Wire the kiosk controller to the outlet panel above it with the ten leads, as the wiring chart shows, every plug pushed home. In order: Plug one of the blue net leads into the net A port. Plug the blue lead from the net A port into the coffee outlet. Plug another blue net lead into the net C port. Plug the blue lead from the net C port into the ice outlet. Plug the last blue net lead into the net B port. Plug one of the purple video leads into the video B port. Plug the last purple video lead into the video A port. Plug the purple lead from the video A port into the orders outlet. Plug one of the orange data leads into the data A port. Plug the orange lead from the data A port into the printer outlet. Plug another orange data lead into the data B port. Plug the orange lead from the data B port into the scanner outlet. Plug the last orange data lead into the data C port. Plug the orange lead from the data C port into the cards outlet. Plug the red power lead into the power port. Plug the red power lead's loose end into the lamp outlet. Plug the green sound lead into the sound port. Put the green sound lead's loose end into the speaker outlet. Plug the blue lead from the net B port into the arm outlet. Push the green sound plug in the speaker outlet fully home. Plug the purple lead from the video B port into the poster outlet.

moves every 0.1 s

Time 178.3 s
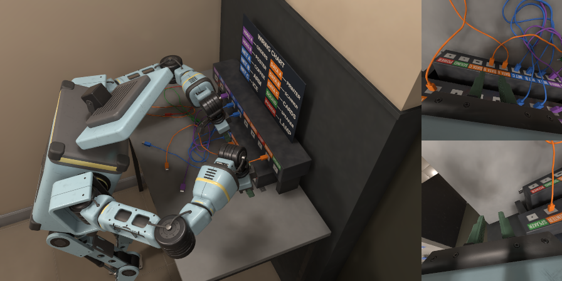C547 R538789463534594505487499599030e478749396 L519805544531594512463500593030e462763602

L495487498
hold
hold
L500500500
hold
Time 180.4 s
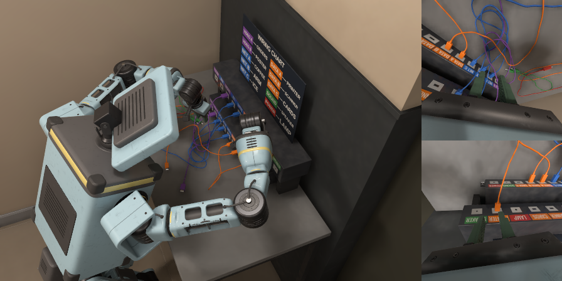C547 R551789508527594521439500580030e532749420 L494803568520595526421500561030e416761591

hold
hold
hold
hold
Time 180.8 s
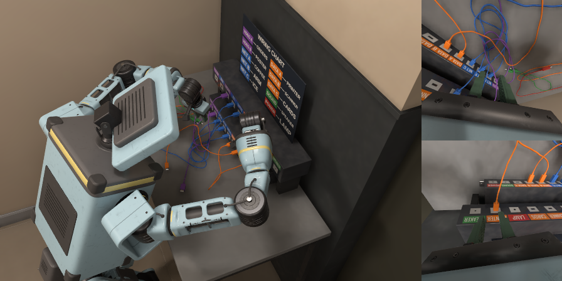C547 R551789509528594521439500579030e533749420 L493803568520595526421500561030e415761590

R500500499
hold
hold
hold
L496503498500508500500
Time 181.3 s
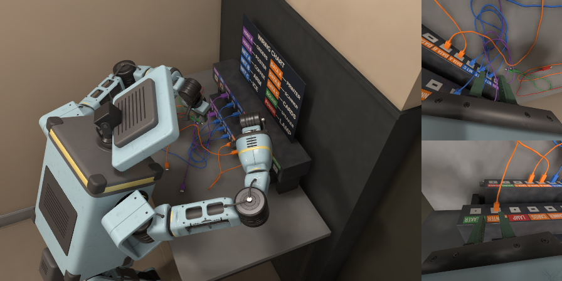C547 R551789509528594521439500579030e533749420 L493803568520595526421500561030e415761590

L492506496501517500500
L487508491501526499500
L484510486500532500500
L482512484500535500500
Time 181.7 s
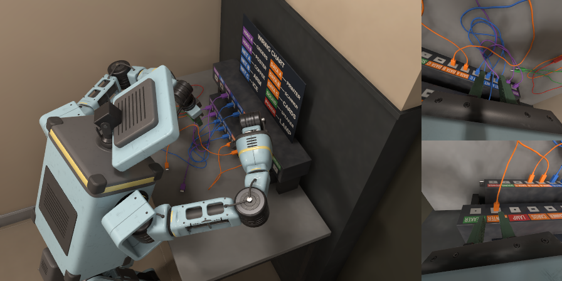C547 R551789509527594521439500579030e533749420 L488806564528594518448500585030e408765594

L481512483500536500500e474507510
L481511482500536500500
L481511482500536500500
L480512482500537500500
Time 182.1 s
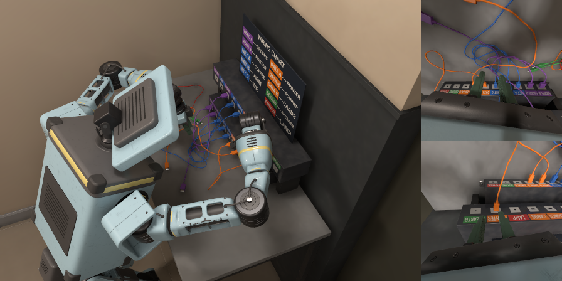C547 R551789509527594521439500579030e533749420 L480811557534594500500500600030e397769598

L479512482500537500500
L479512482500536500500
L479512482500536500500e488505502
L478511482500537500500
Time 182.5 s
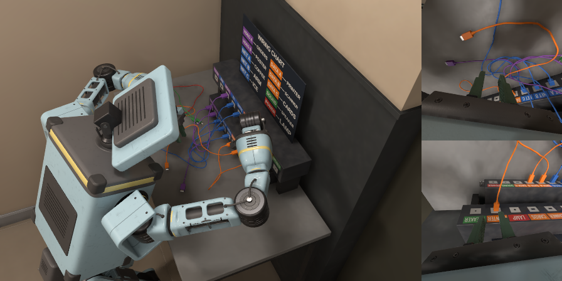C547 R551789509527594521439500579030e533749420 L471816549529594482552500585030e390772600

L477511483500537500500
L477512483500537500500
L478513483500536501500
L478514484500535501500
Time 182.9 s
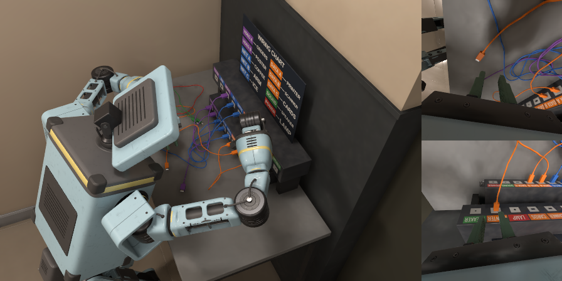C547 R551789509528594521439500579030e533749420 L461821541515594469589500545030e388776600

L480516486500532500500e502506499
L487519491500521500500
L493521495500510500500
L497515498500504500500
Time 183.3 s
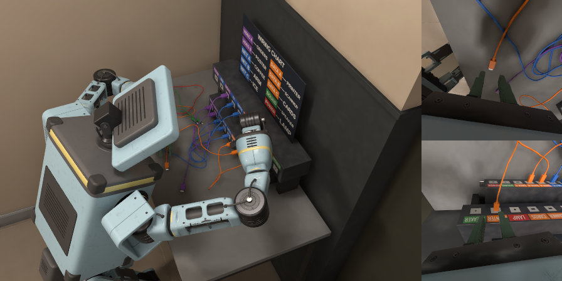C547 R551789509528594521439500579030e533749420 L454830537504594466599500513030e389780599

hold
hold
hold
L501508498
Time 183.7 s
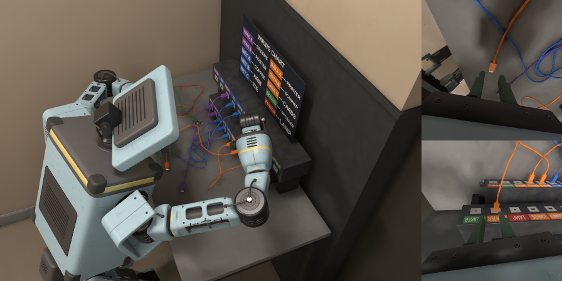C547 R551789509528594521439500579030e533749420 L454831537504594466599500512030e388780599

L502516496
L502521496
L501522497501500500500
L501520498
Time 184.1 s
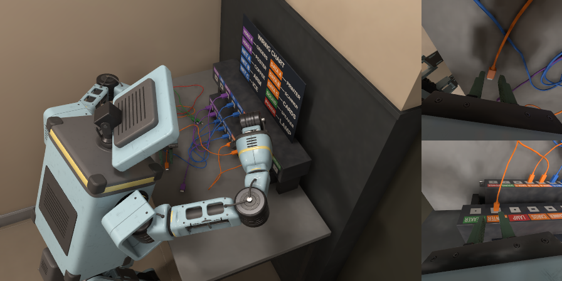C547 R551789509528594521439500579030e533749420 L455840535504594466599500512030e390785598

L500516500
L500509501
hold
hold
L500501500500500500470
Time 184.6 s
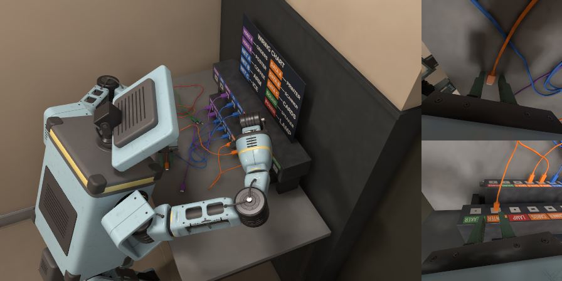C547 R551789509528594521439500579030e533749420 L455843535504594467599500512030e390787598

hold
hold
hold
hold
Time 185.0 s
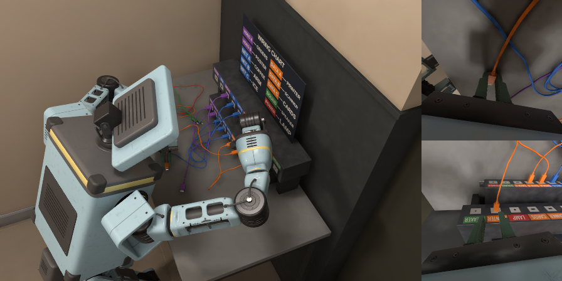C547 R551789509528594521439500579030e533749420 L455843535504594466599500512016e390787598

hold
L501488500
L502475501500499500500
L510463503500492500500e505480503
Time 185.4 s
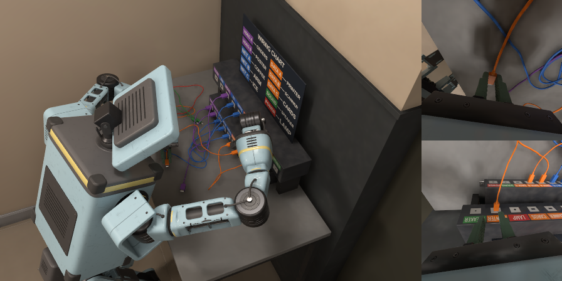C547 R551789509528594521439500579030e533749420 L456836535505594467599500514016e390785598

L520459505500484500500e510477502
L533466509500475500500e515482499
L543476512500468500500e519488497
L547481514500464500500e522490495
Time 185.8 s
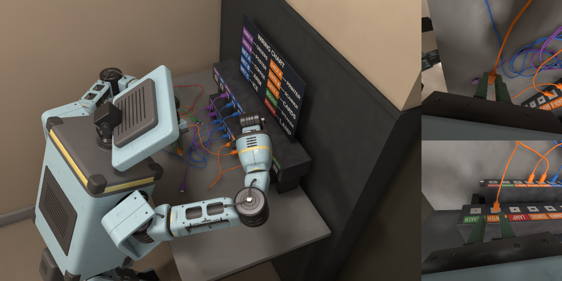C547 R551789509528594521439500579030e533749420 L471823540517594472585500552016e396777598

L546483515500463500500e523490494
L546481516500463499500e525488492
L546481515500463499500e528487490
L546478516500463500500e531484487
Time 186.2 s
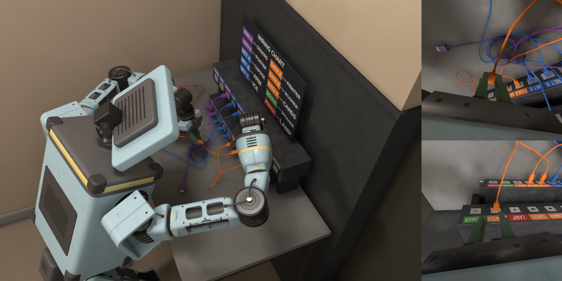C547 R551789509528594521439500579030e533749420 L491814546530594485544500590016e408771594

L545478516500463500500e532483485
L545479516500463500500e534483481
L544484516500464500500e535486478
L545487516501465500500e535487474
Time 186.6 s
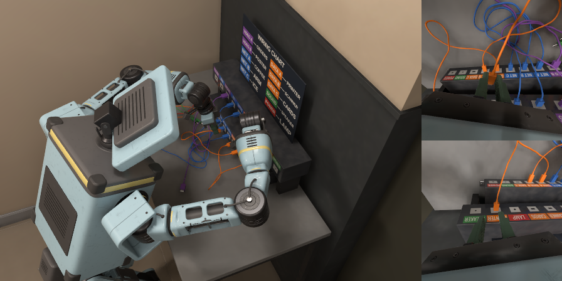C547 R551789509528594521439500579030e533749420 L511806554532595503491500600016e423764586

L543494516501467500500e535491471
L540498515500476499500e531494472
L534504514500487499500
L528505512501494500500
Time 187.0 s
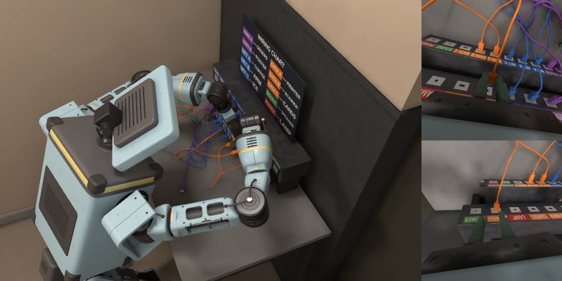C547 R551789509528594521439500579030e533749420 L528806560530595513461500592016e436762574

L521506509
L512504505
hold
hold
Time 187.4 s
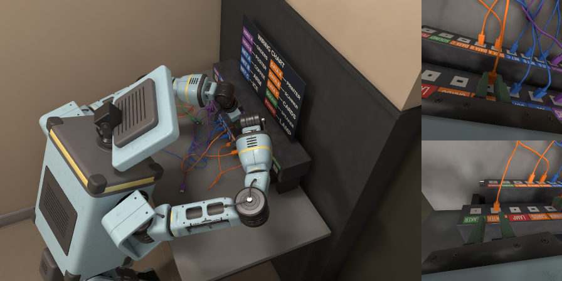C547 R551789509528594521439500579030e533749420 L532807562530594514460499592016e441763569

L499501500
hold
hold
L503500500499501500500
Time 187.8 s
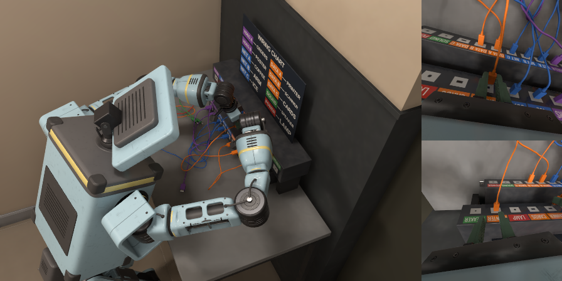C547 R551789509528594521439500579030e533749420 L532807562530595513461499592016e440763569

L506500500
L507500500
L506500501
L505500502
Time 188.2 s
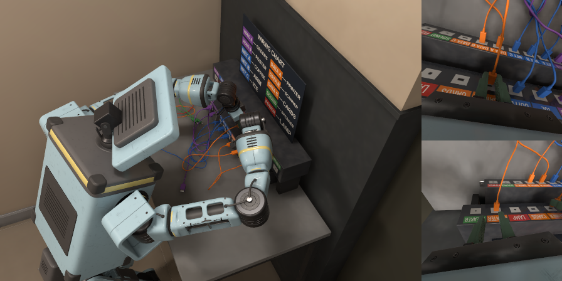C547 R551789509528594521439500579030e533749420 L535807562530595512461500592016e442763567

L506500502
L507500503
L509500504
L509501504
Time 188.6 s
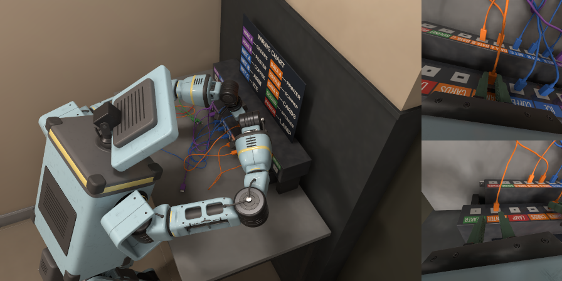C547 R550788508528594521439500579030e533749420 L537807563529595512461500592016e445763563

L509501504
hold
hold
hold
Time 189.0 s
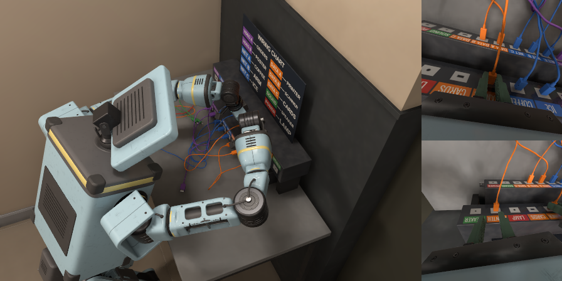C547 R550788508528594521439500579030e533749420 L537807563528595512462500592016e446763562

L502501501
L499501500
L498500499
hold
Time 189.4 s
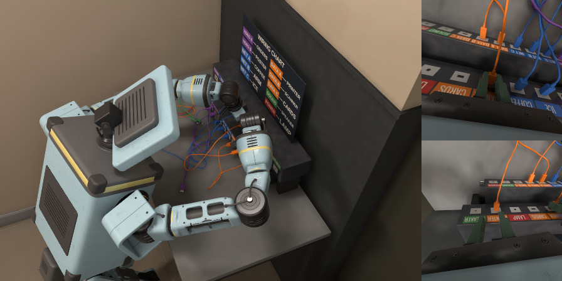C547 R551789509527594521439500579030e533749420 L537807563530594513461500592016e444763564

hold
L499500499500500500515
L498500499500500500514
L499500500
